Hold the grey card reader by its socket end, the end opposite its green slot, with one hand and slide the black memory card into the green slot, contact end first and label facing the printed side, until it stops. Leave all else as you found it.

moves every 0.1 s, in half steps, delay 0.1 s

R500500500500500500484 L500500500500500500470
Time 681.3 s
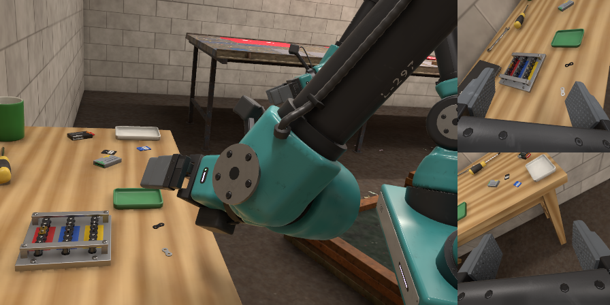C519 R532555522410544494501517599094 L489559374430533564569554548094

R490500499511488503500 L495500516499510503500
R476500495528472509500 L487502542498524505500
R459500493546456516500 L476502571498540508500
R450500489559442519500 L472504589494552510500
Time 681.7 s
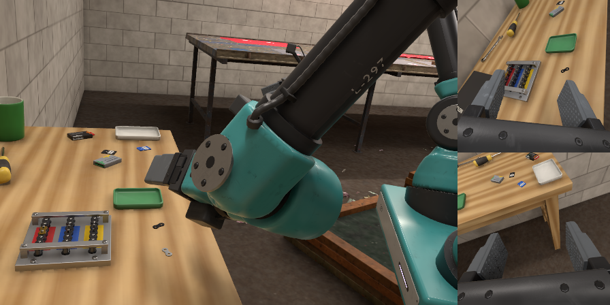C519 R529555521410541487486502599078 L487559380438532572573556538066

R446500489567436524500 L471504599492558509500
R446500489569436528500 L469504600490560510500
R446502489571436531500 L469506600486558512500
R444502490572436533500 L468508598484558512500
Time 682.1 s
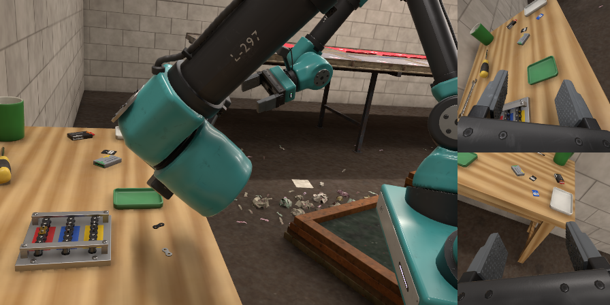C519 R517555519415537464448449569078 L480560402472534590577564500064

R448502490569438532500 L471506595481554511500
R449502492569438532500 L470508593477552513500
R449502492568438535500 L468510594476550514500
R448504493569438537500 L467510592473546513500
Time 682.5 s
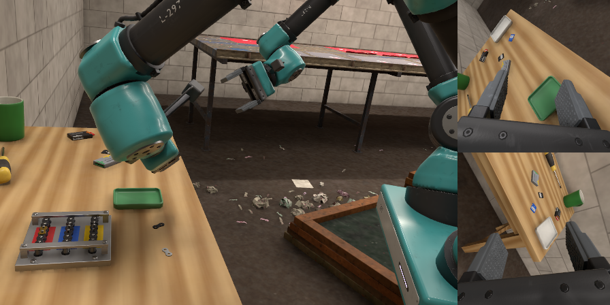C519 R503556517429543444452413494078 L473562426510549586559567455064

R449506495569440537500 L466510590468544513500
R449504495566440536500 L465510589468540516500
R446506494566436536500 L465512591466538517500
R446506494567436538500 L464512590464534518500
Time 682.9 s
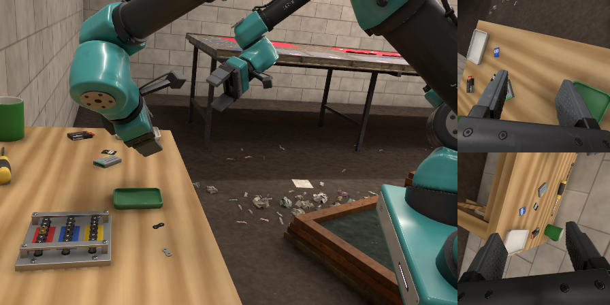C519 R493557516442554439487420441078 L466564443527568569536559428064

R447506496566436536500 L461514589461530520500
R447506496565434534500 L459514590460526523500
R446508498564434532500 L460518587461522524500
R443510498566432531500 L458520588462518526500
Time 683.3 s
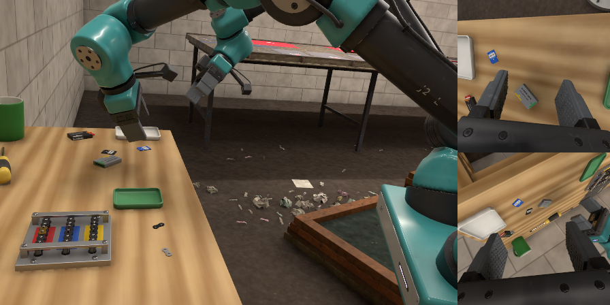C519 R481558515455570445542462418078 L458567463527588539509538408064

R443512498566430531500 L455526587460514527500
R444514499561430527500 L457532582461508529500
R452514500556438521500 L464532574467504528500
R465512499543454515500 L471526554476502523500
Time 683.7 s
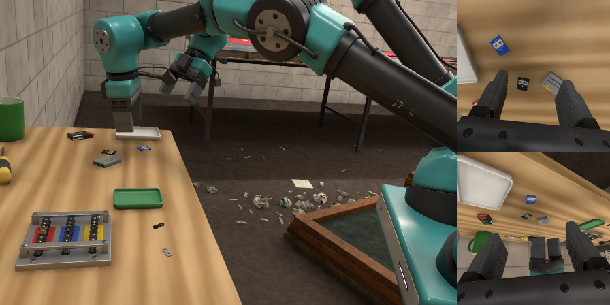C519 R469561515464585461584511447078 L448572482510599509495510401064

R479508500526472509500 L481518531486500515500
R491504500
R500500500501500502500
L499502498
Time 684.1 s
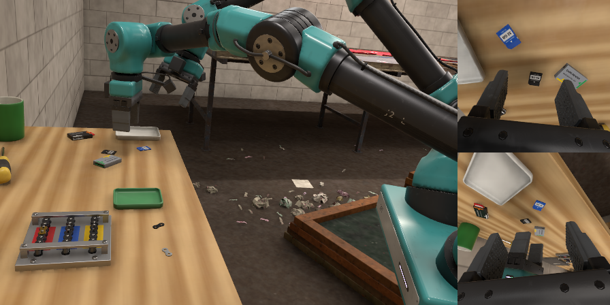C519 R465562515466589469591523466078 L445575488501600500494500400064

hold
hold
L499504498500500500471
L495516496
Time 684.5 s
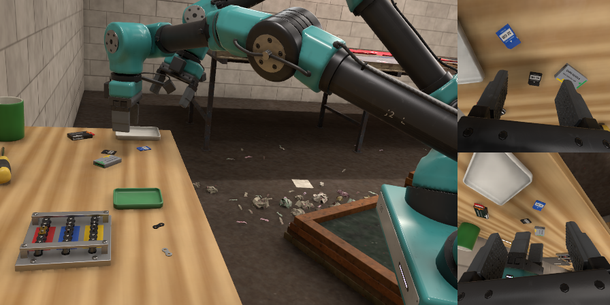C519 R465562515466589469591523465078 L445576488501600500494500400061

L492534493
L488550491
L489558493
L494552494
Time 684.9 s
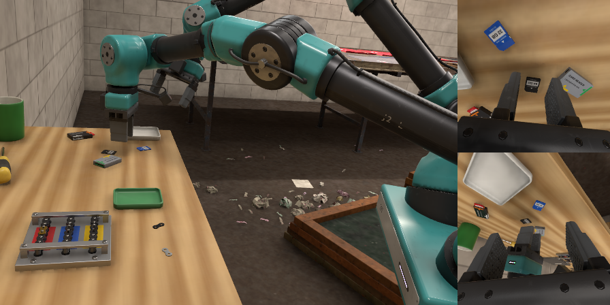C519 R465562515466589469591523465078 L443584486501600500494500400035

L498538497
L500526500
L499516503
L500508500
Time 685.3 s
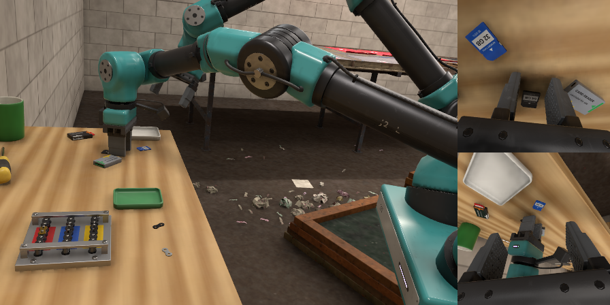C519 R465562515466589469591523465078 L443592486501600500494500400035

hold
L500500500
L500500500500500500465
hold
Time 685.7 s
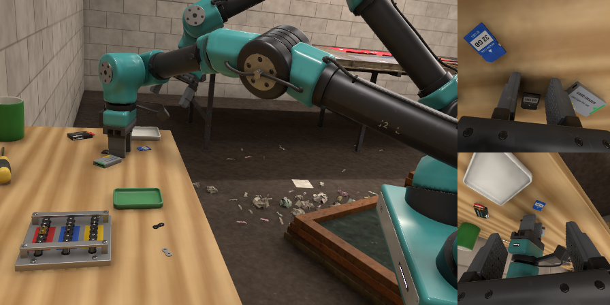C519 R465562515466589469591523465078 L443592486501600500494500400035

hold
hold
hold
hold
R500500500500500500476 L499480498497518506500
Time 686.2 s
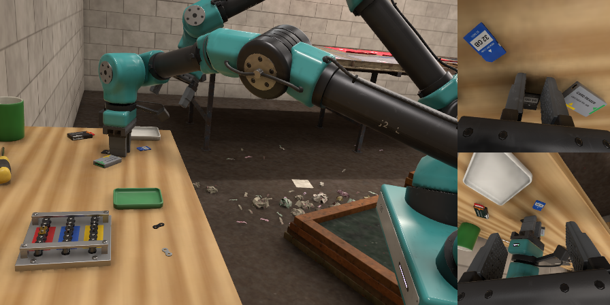C519 R465562515466589469591523465078 L443592486501600500494500400023

R498502497 L498462492495538515500
R490510483498502497500 L500456468489554518500
R479518463495502496500 L502464439484566516500
R468526444493504495500 L504474422483572514500
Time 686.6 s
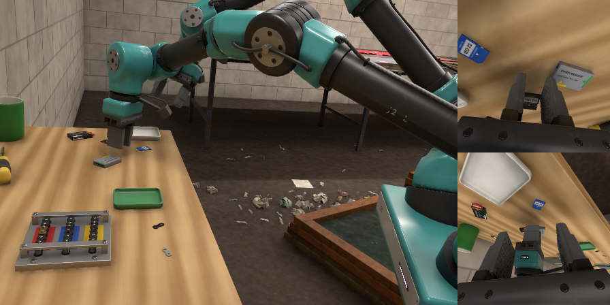C519 R463565511467589468591521464054 L443584479488599494457490410023

R462530434491506492500 L505486416482574513500
R459534427490506490500 L506494414482576513500
R460532430491506492500 L507496415483574510500
R460534429492506493500 L507496415484574509500
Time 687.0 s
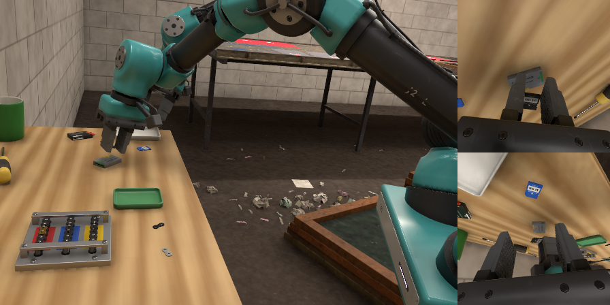C519 R455571497471588463590513459054 L444582462476597492420475445023

R460536429491506492500 L509496419486572508500
R461536432491506492500 L508498445491558508500
R464538437491506492500 L503498473492542507500
R473538453493504495500 L501500490496522505500
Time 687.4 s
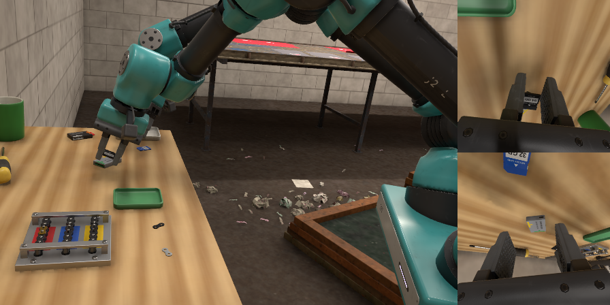C519 R446579482475587459589504454054 L445581448467594497406467491023

R484536472495502496500
R494520490 L500500500
R498508497
hold
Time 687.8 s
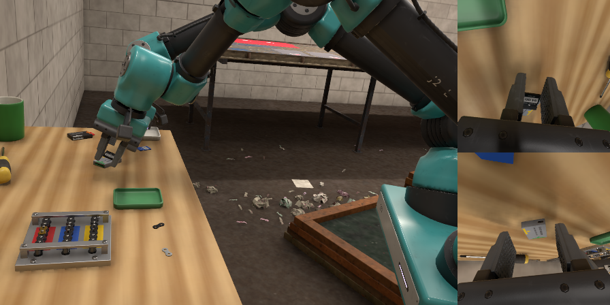C519 R443585477477587456588500453054 L445581447465594498406465498023

hold
R490514483500502500496
R484528468
R488526475
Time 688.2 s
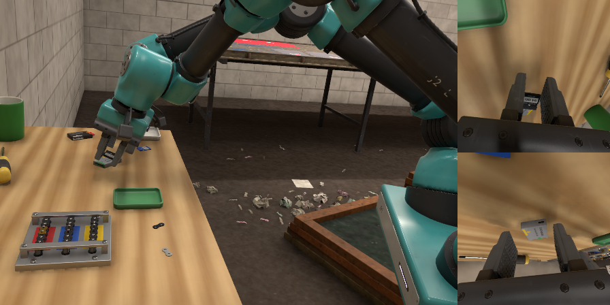C519 R442587474476587456588500452050 L445581447465594498406465497023

R495514491
hold
hold
hold
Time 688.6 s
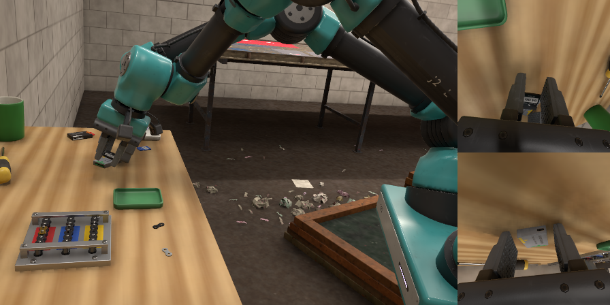C519 R441590472476587456588500452050 L445581447465594498406465497023

R500500500500500500460
R500500500500500500460
R500500500500500500460
R500500500500500500464
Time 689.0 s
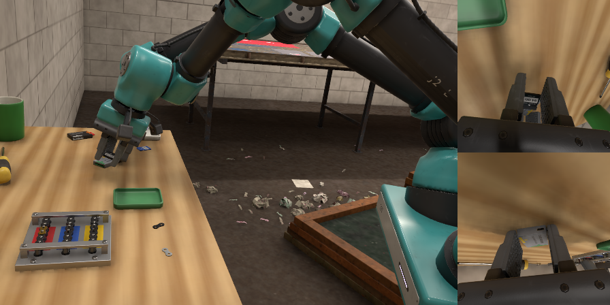C519 R441590472476587456588500452035 L445581447465594498406465497023

hold
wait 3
R500488500
R500476500500494504500
R499472498504476516500
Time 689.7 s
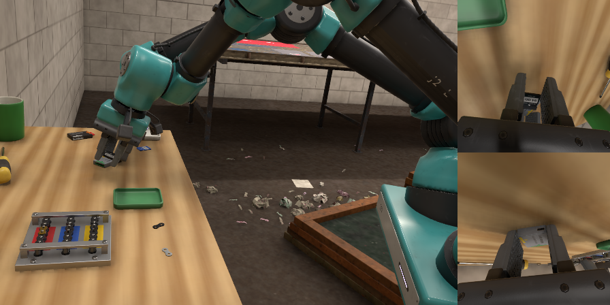C519 R441588472476587456588501453034 L445581447465594498406465497023

R499476498507458528500
R500476500508450535500
R501476502508450535500
R504482500506460527500
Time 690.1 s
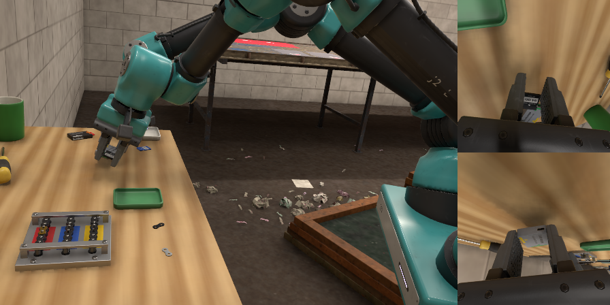C519 R441583472472584453596519478034 L445581447465594498406465497023

R504488500504472519500
R503492501501486511500
hold
R500500500
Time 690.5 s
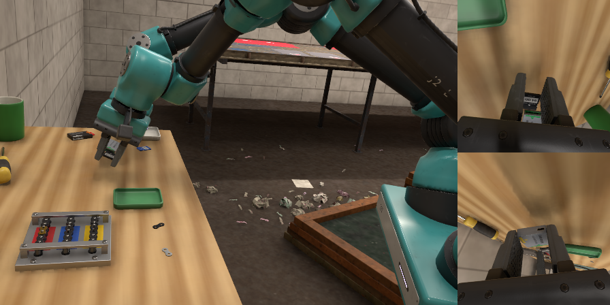C519 R441580472470581450594534500034 L445581447465594498406465497023

hold
hold
L489500509499502498500
L478500515497504499500
L486500515498502501500
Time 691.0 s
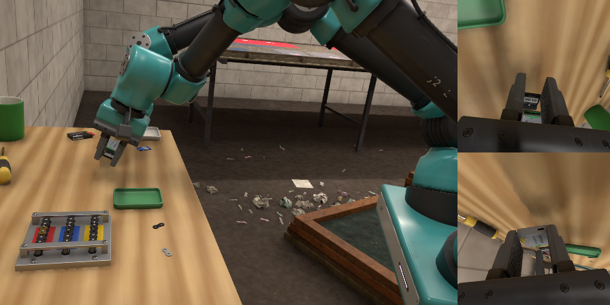C519 R441580472470581450594535500034 L444581448466594498406466498023

L494500510
hold
hold
hold
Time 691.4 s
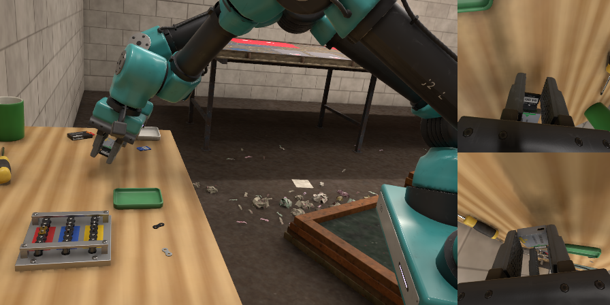C519 R441580472470581450594534500034 L442581450465594498406465499023

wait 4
L499500503
L499500507
L501500511
L500500512
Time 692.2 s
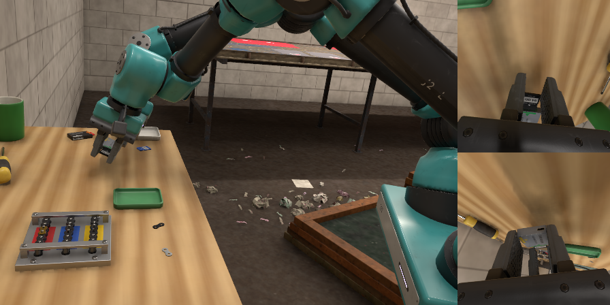C519 R441580472470581450594534500034 L442581451465594498406465499023

L500500512
L500500512
L500500512
L501500513
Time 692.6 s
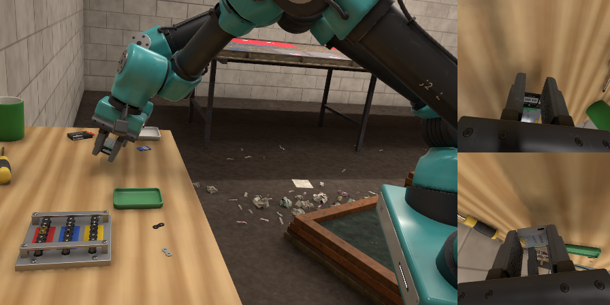C519 R441580472470581450594534500034 L442581453465594498406465499023

L501500513
L500500512
L500500512
L501500513
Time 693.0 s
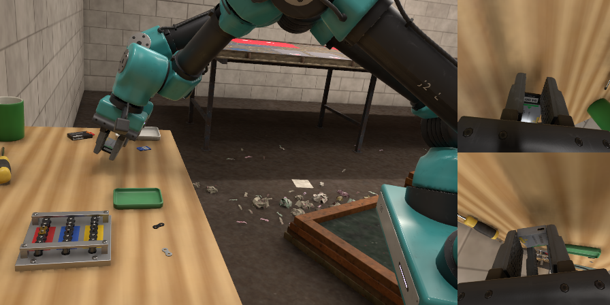C519 R441580472470581450594534500034 L442581456465594497406465499023

L500500512
hold
L500500504
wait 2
L500500500
L501500497502500499513
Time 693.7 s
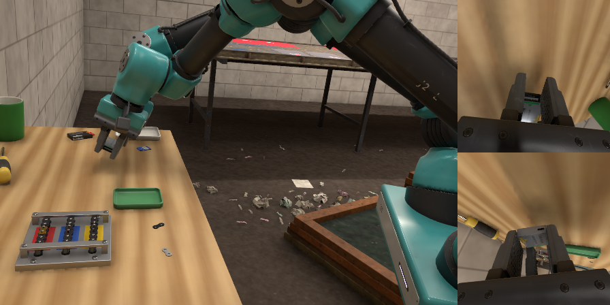C519 R441580472470581450594535500034 L442581457465594497406465499023

hold
hold
hold
L501498497501500502524
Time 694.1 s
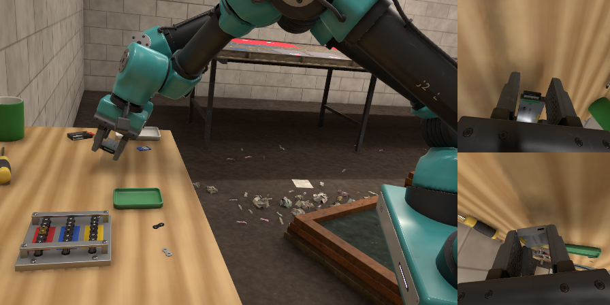C519 R441580472470581450594534500034 L442581457466594498406466499036

L505488485507502501500
R500502500501502497500 L513474470516506500500
R497506499500512491500 L519460457522510499500
R496510500496524484500 L521450451527510499500
